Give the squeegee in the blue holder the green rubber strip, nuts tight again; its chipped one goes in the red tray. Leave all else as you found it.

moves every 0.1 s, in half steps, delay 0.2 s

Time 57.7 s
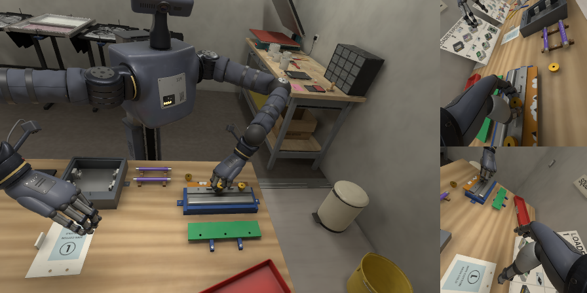C537 R432616323500600500600500493096t515488623i521606624m504606625r487607622l472604602e349572373 L522648386501600500572499569019t515470624i524436625m507435625r490458556l478458551e575584471

L501504499499432501500t502488496i499507498m499505498
L501504499500426500500t502487496m499506498
L501504499500416500500
L501502499500406500500t502485496i498508498m500507498e485540461
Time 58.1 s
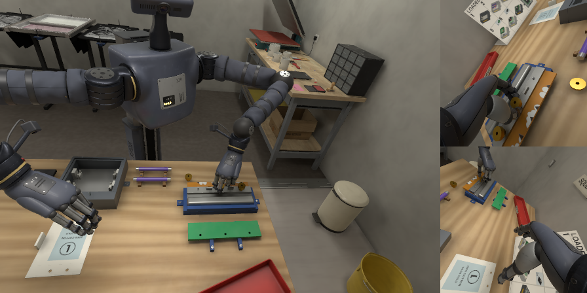C537 R432616323500600500600500493096t515488623i521606624m504606625r487607622l472604602e349572373 L522648386501600500525500597019t515471624i524437625m506435625r490457556l478458550e576581471

L503502497500398500500t502483495
L503504497500394500500i498509497m500508497e461532419
L501504499499392499500t502482494
L501504499501392499500e445534412
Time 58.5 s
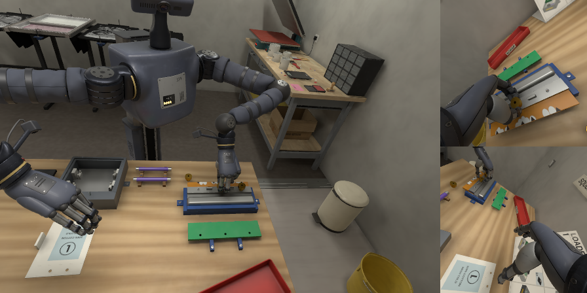C537 R432616323500600500600500493096t515488623i521606624m504606625r487607622l472604602e349572373 L522648386500600500457500590019t515471624i524437625m506436625r490457556l478458550e571589460

L500504500503392500500e442506413
L500504500503392500500e440468413
L501504501501394499500e443444421
L501502501501394499500e447470439
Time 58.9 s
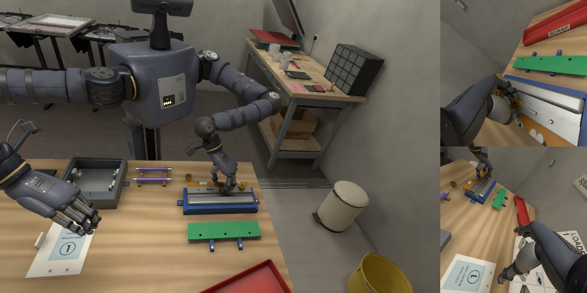C537 R432616323500600500600500493096t515488623i521606624m504606625r487607622l472604602e349571373 L522648386500600499406500534019t515471624i523437625m506436625r490457556l478458550e559590442

L501502501500392500500e453490453
L501502501500412500500e467490468
L501502501500454500500
L501502501500486500500
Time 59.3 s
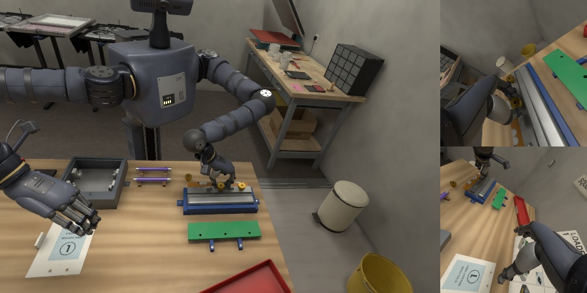C537 R432616323500600500600500493096t515488623i521606624m504606625r487607622l472604602e349571373 L522648386500600500406500467019t515471624i523437625m506436625r490457556l478458550e552586434

hold
hold
Lt502490498i499505499m500504499
L501502501500502500500t500499500i500501500m500501500
